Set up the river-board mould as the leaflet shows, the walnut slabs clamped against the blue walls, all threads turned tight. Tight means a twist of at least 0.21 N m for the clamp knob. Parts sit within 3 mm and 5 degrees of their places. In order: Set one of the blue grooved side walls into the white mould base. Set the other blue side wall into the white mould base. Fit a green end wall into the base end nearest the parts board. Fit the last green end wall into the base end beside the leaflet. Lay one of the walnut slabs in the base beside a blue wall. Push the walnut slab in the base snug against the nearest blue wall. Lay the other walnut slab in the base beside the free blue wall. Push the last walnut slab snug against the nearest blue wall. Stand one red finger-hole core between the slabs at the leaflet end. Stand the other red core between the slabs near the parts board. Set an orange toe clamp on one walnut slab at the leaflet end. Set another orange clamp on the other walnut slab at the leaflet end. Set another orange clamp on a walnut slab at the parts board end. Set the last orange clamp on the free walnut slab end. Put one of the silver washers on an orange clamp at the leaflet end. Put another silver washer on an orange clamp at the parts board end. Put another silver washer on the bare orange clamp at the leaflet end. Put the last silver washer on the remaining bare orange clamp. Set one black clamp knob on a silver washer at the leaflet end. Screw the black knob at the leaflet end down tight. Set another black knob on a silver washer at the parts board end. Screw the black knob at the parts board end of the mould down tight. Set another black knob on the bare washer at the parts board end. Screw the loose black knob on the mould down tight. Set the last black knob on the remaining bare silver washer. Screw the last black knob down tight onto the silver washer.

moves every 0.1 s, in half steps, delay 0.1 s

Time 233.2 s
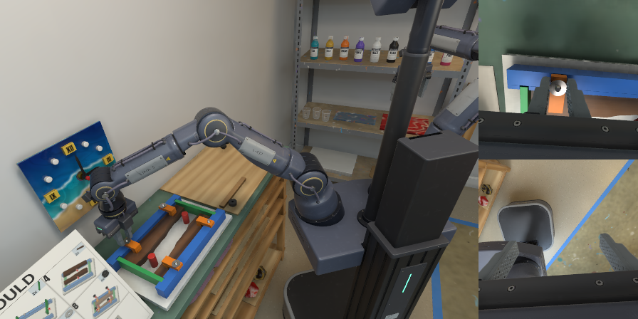C534 R658618512500600500598500520110e678561436 L401666391490599506546499589028e477586415

hold
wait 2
L504486502
L509474509
L528466529
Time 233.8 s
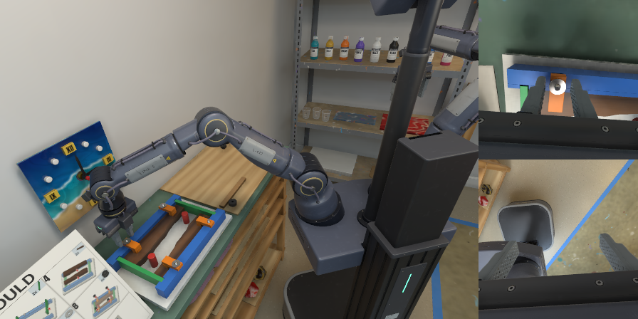C534 R657618512500600500598500520110e678561436 L401664391490599506546499589033e477585415

L548470552
L564480570499500497500
L572492581
L575500584499500497500
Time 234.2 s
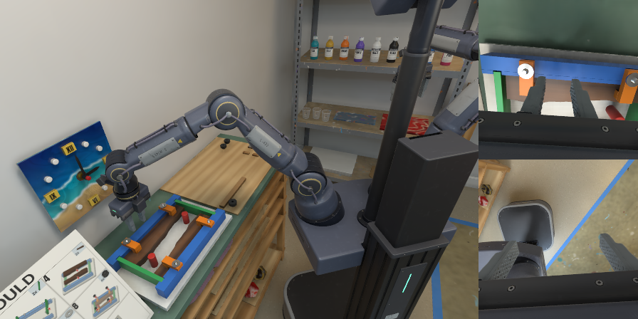C534 R658618512500600500598500520110e678561436 L412660403491599505546499589033e486576419

L577502585
L576502583499500497500
L574500582
L572500585499500497500
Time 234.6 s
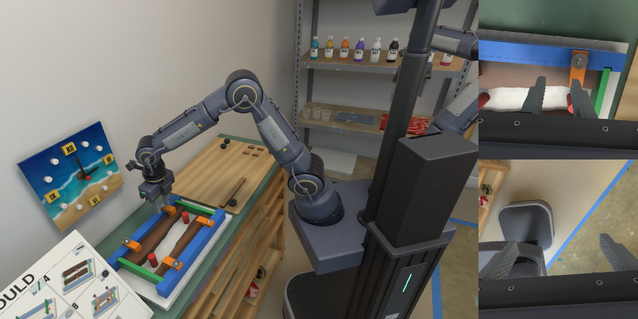C534 R658618512500600500598500520110e678561436 L427660421492600504546500589033e499566422

L570500586
L571502589499502497500
L569502588
L569502588499500497500
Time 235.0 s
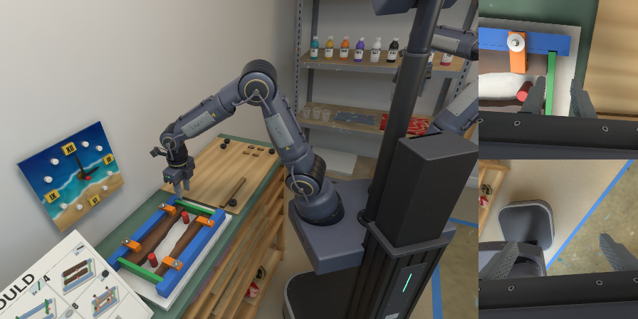C534 R658618512500600500598500520110e678561436 L441661439493600503546500589033e508560421

L567500587
L568500590499500497500
L567502592
L564502590499500497500
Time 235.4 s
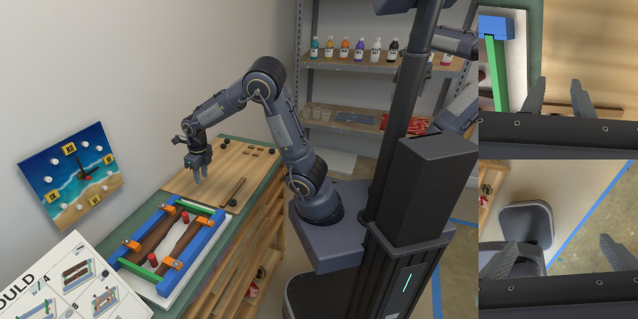C534 R658618512500600500598500520110e678561436 L455661458494600503546500589033e512559420

L563502592
L560502593499500497500
L560502593
L560502593502500496500
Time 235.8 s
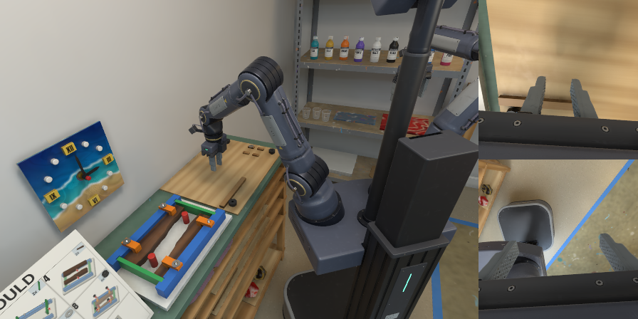C534 R658618512500600500598500520110e678561436 L468662477496600501546501589033e510560423

L558502592502500496500
L558502592499500497500e473518547
L559500595
L555502595
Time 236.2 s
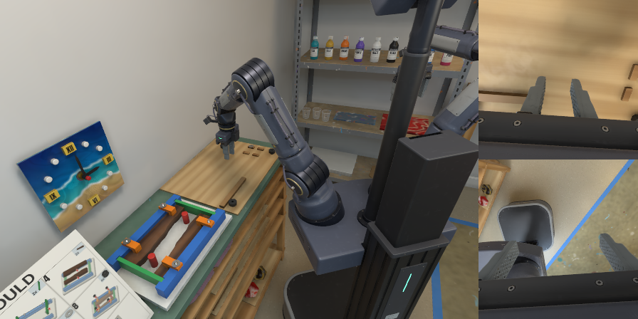C534 R658618512500600500598500520110e678561436 L480662497497600501546500589033e505562432

L556502597501500498500
L552502596499500497500
L553500598
L553502598
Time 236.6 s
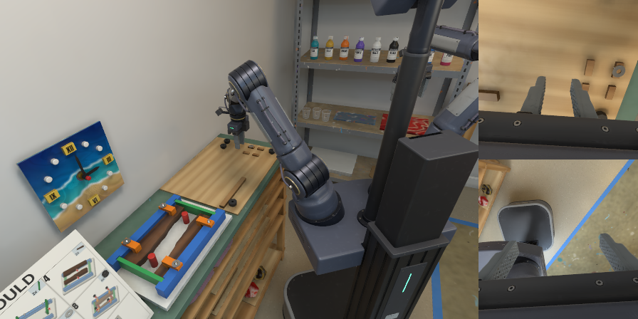C534 R658618512500600500598500520110e678561436 L491663517499600500546501589033e502567446

L549502592501500498500
L542508580
L534512563501500498500
L522516542
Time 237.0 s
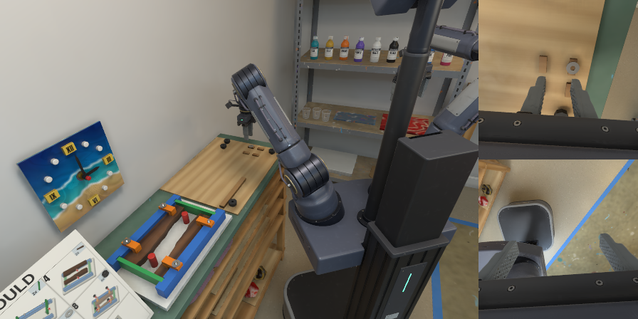C534 R658618512500600500598500520110e678561436 L500664536500600500546500589033e503574462

L512516521
L502512505
hold
hold
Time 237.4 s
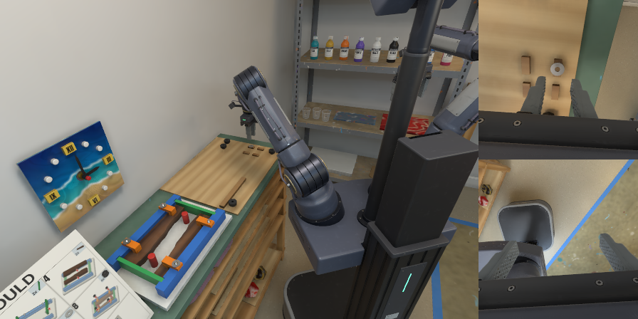C534 R658618512500600500598500520110e678561436 L503667540500600500546500589033e504577468

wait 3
L500498496
hold
L499498497
hold
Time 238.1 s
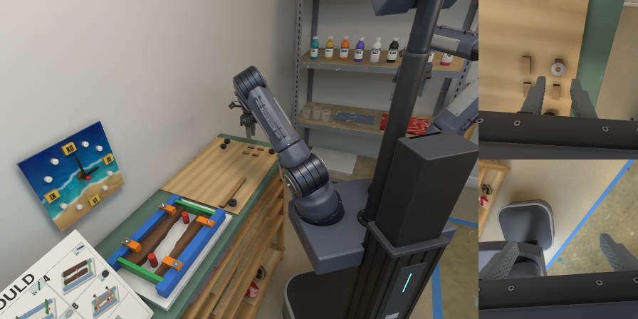C534 R658618512500600500598500520110e678561436 L502667540500600500546500589033e504577468

hold
L499510497
L498522499
L496538498
L498546499
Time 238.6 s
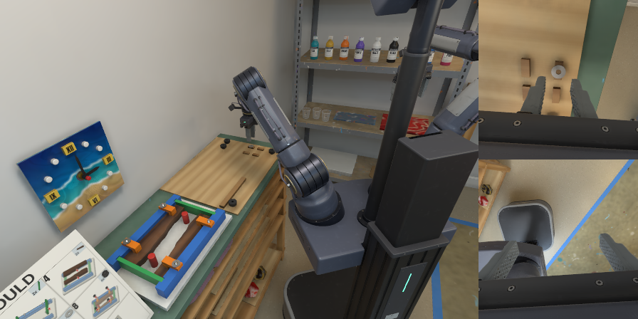C534 R658618512500600500598500520110e678561436 L502670540500600500546500589033e503578469

L499544497
L501534498
L501524498
L500512500
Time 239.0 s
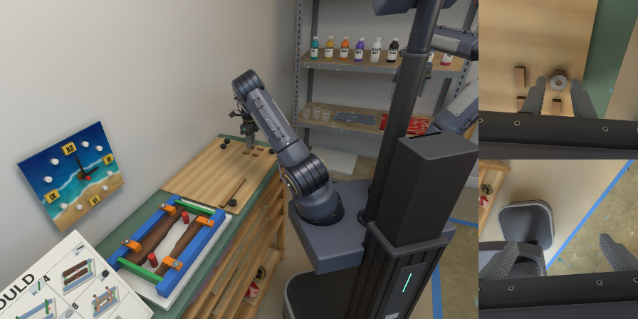C534 R658618512500600500598500520110e678561436 L502679540500600500546500589033e502581472

L500504500
hold
hold
L499498497500500500467
hold
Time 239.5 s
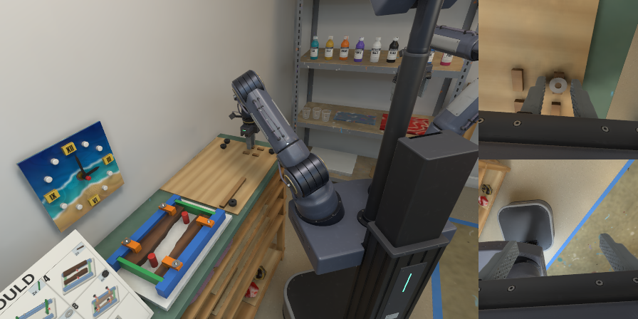C534 R658618512500600500598500520110e678561436 L502680540500600500546500589033e502582473

hold
L501498498
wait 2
L499488493
L495476482
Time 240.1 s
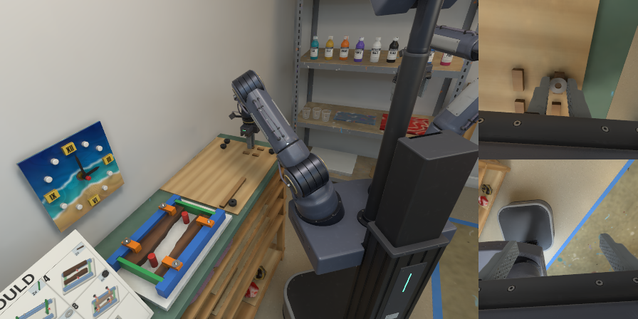C534 R658618512500600500598500520110e678561436 L502680540500600500546500589023e502582473

L487468456
L479468428
L471472402e485458420
L469480392
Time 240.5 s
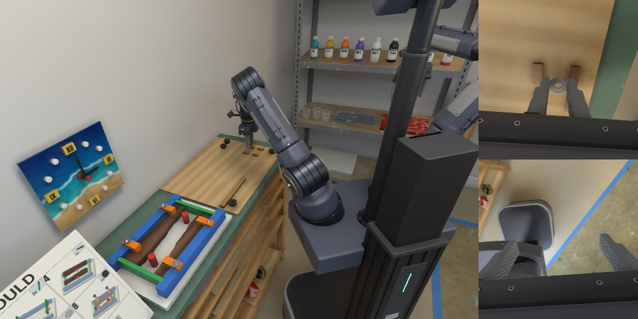C534 R658618512500600500598500520110e678561436 L499675532500600500546500589023e502576465

L469484388
L470486391
L469484388
L468484390
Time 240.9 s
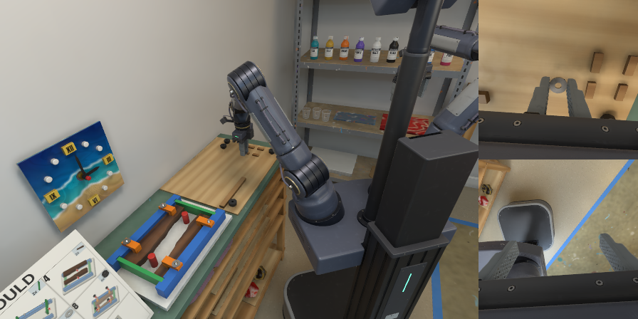C534 R658618512500600500598500520110e678561436 L493671510500600500546500589023e501567446

L468484390
L469484388
L470484391
L467484387
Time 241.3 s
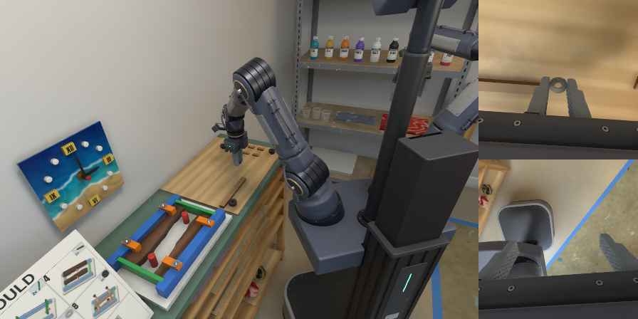C534 R658618512500600500598500520110e678561436 L487668487500600500546500589023e507561429

L467486387
L468486390
L470484391
L468484390
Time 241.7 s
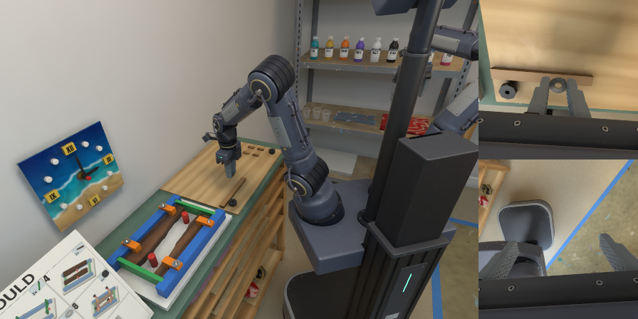C534 R658618512500600500598500520110e678561436 L480665464500600501546500589023e518557416

L468486390
L468486390
L468484390
L467484392
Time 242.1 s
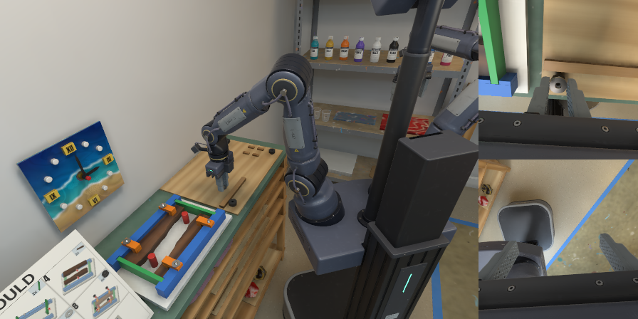C534 R658618512500600500598500520110e678561436 L474662441500600501546499589023e527556410

L466486389
L467488392
L475494404
L480500422
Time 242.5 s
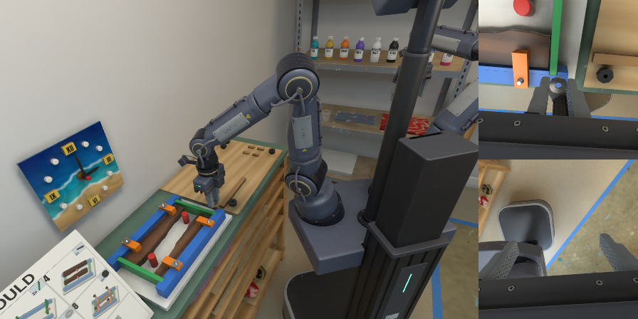C534 R658618512500600500598500520110e678561436 L467659418500600501546499589023e530555409

L486510449
L491514476
L495512491
L499504497
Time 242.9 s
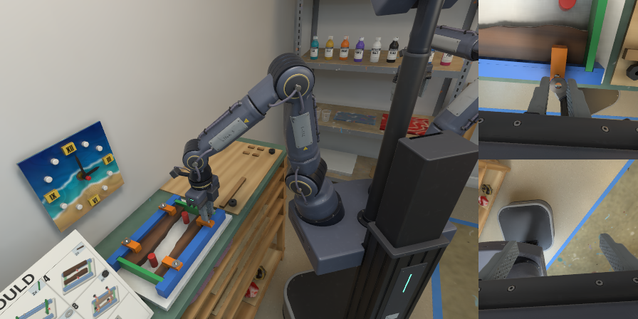C534 R658618512500600500598500520110e678561436 L464661407500600500546500589023e526555412

hold
hold
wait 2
L501500503
hold
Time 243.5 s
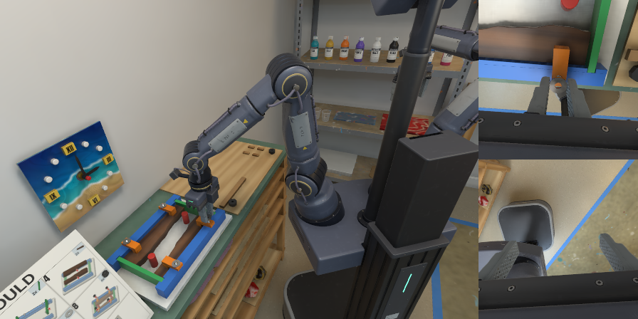C534 R658618512500600500598500520110e678561436 L464662406500600500546500589023e526556412

hold
hold
L500502500
L500508500498498499500
L503512499
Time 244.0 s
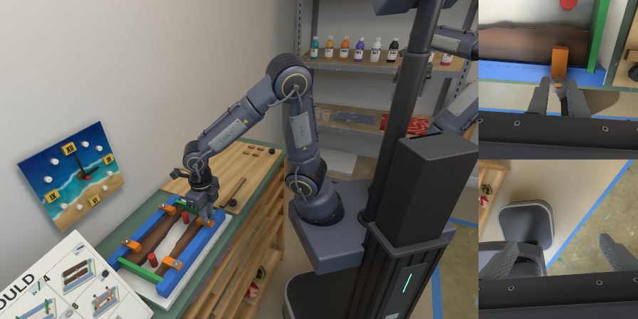C534 R658618512500600500598500520110e678561436 L464662407500600500546500589023e526556412

L503512499499500497500
L501510498
L498510499
L500510500
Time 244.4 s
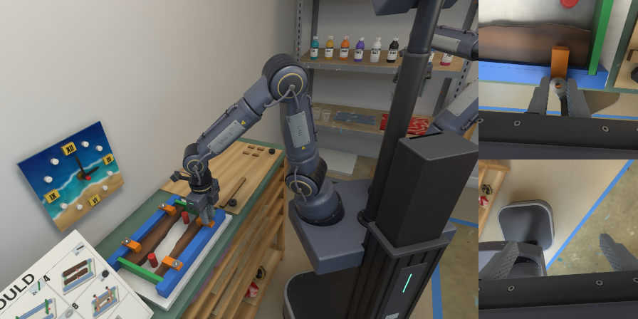C534 R658618512500600500598500520110e678561436 L464664407501600499546500589023e523556413

L503510499
hold
L501502498
hold
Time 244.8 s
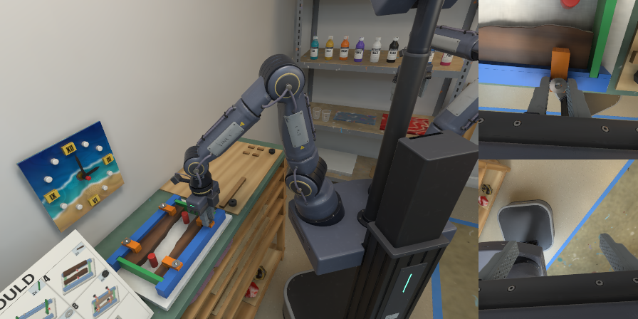C534 R658618512500600500598500520110e678561436 L464666407501600499546500589023e522556414

hold
L500498500500500500510
hold
hold
hold
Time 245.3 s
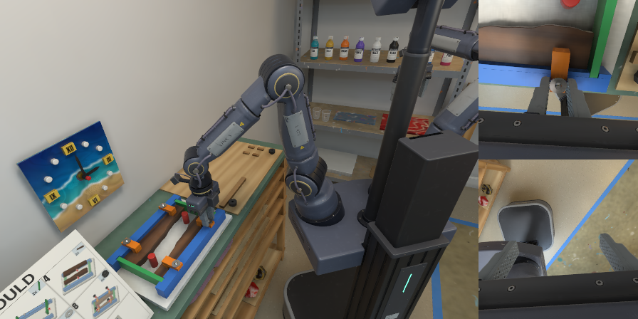C534 R658618512500600500598500520110e678561436 L464666407501600499546500589024e522556414

hold
hold
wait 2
L503488504500500500505
L506478512500498500500
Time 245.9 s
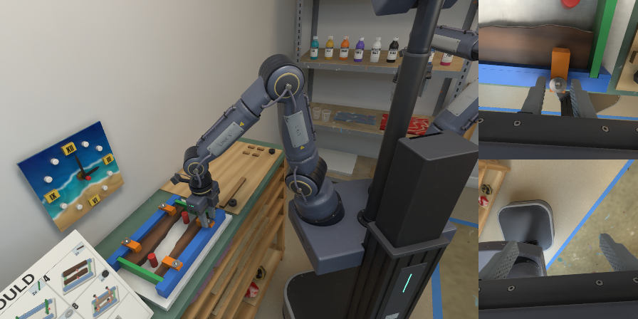C534 R658618512500600500598500520110e678561436 L464666407501600499546500589033e522556414

L518472533500490500500
L532476559500482500500
L545490579500478500500
L547504587501474503500
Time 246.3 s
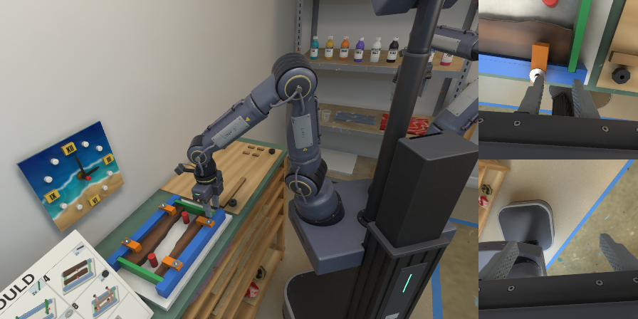C534 R658618512500600500598500520110e678561436 L468661416501600499538500593038e529555410

L549512592501472503500
L548514591502474501500
L539520576503478499500
L531526557503482499500
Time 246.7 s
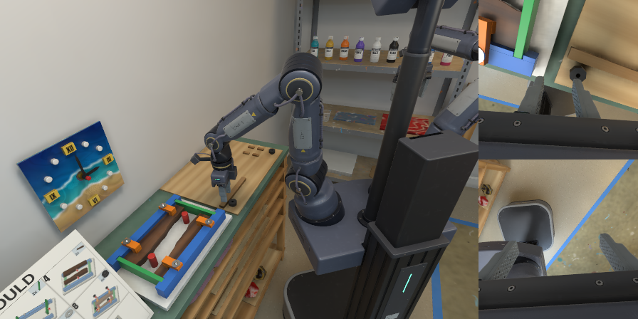C534 R658618512500600500598500520110e678561436 L478664434500600499521501598038e532555408

L521528534
L510524516500496500500
L503514504500498500500
L500504500
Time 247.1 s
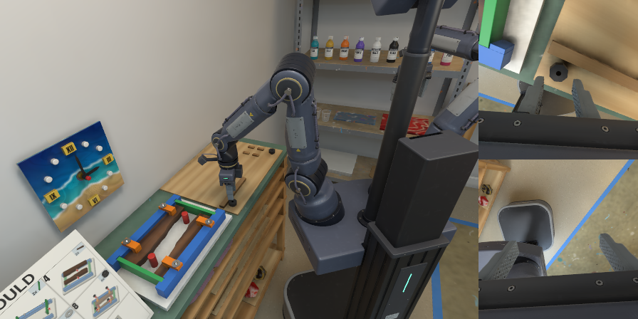C534 R658618512500600500598500520110e678561436 L482669441500600499514501599038e528555410

hold
hold
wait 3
L499500497
hold
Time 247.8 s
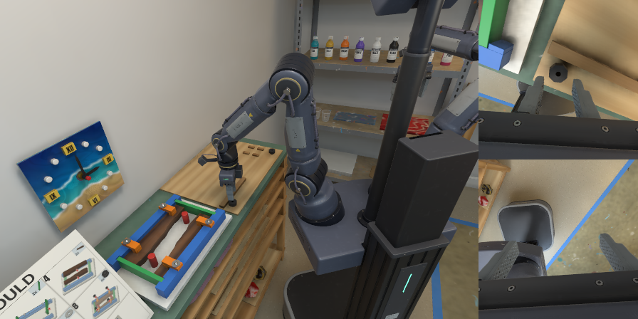C534 R658618512500600500598500520110e678561436 L482669441500600500514500599038e528555410

hold
hold
L500508500
L501520498
L501532498
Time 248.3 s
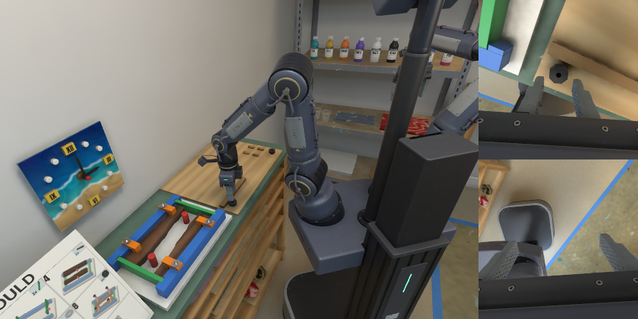C534 R658618512500600500598500520110e678561436 L482670441500600500514500599038e527555410

L501538498
L499536497
L499530497
L500520500
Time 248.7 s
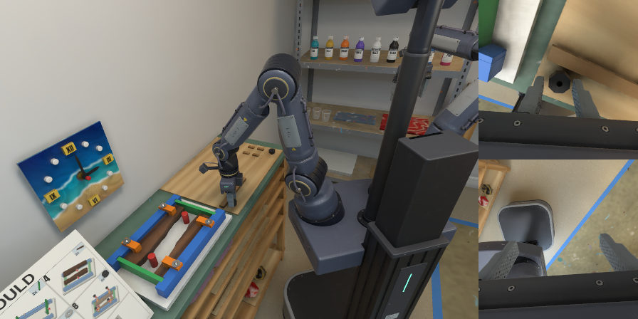C534 R658618512500600500598500520110e678561436 L481678440500600500514500599038e521556414

L502512501
L500504500
hold
hold
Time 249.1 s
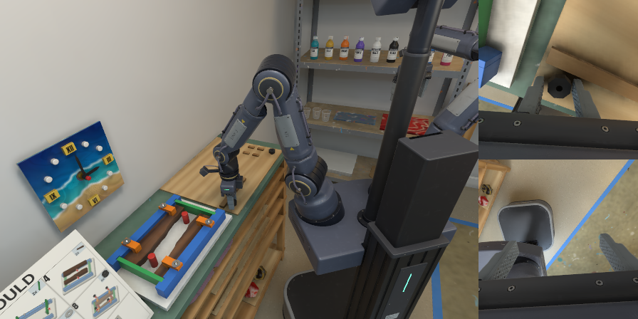C534 R658618512500600500598500520110e678561436 L481680440500600500514500599038e518557416

hold
L501500498500500500462
hold
hold
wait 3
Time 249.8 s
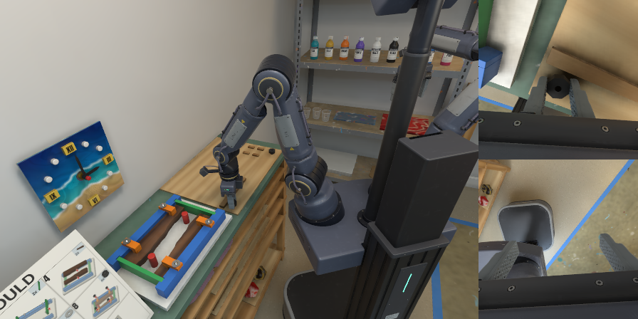C534 R658618512500600500598500520110e678561436 L482680440500600500514500599028e518557416

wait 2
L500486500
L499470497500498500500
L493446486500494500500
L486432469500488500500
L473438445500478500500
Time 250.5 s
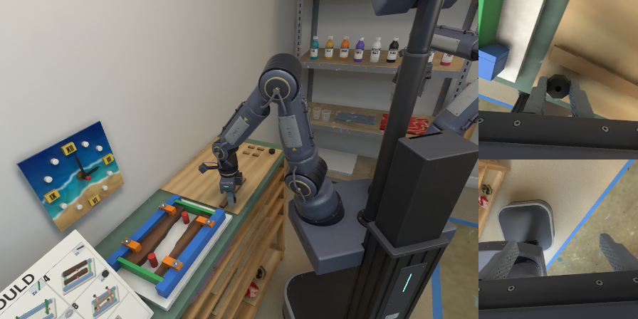C534 R658618512500600500598500520110e678561436 L481674439500600500512500599028e524556413

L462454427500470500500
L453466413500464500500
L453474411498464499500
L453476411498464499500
